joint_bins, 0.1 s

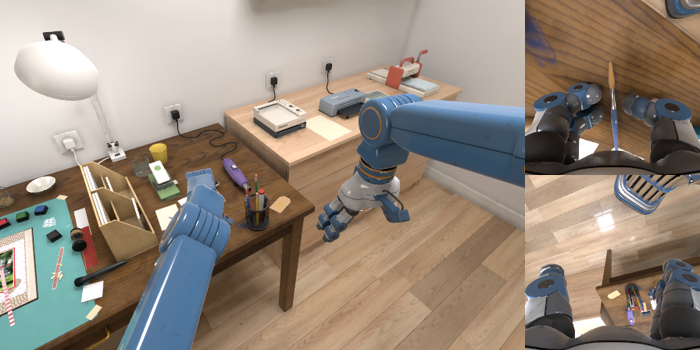R joints -12 27 8 91 -24 71 -86, 478 -100 326, 0 0 -100, -41 91 0, 115, tips 0 -72 116, 15 70 117, -15 70 117. L joints -3 83 -56 43 44 60 -41, 646 292 16, 6 -2 -100, -97 25 -6, 22, tips 0 23 108, 15 -22 110, -15 -22 110. Torso joints 150. Camera 65 16 747, 77 14 -62, 19 -98 0

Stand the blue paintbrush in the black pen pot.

128 128 128 128 128 128 128 255 128 128 128 128 128 128 128 128 128 128 128 128 128 128 128 128 42 128 126 128 128 131 128 128 130 128 128
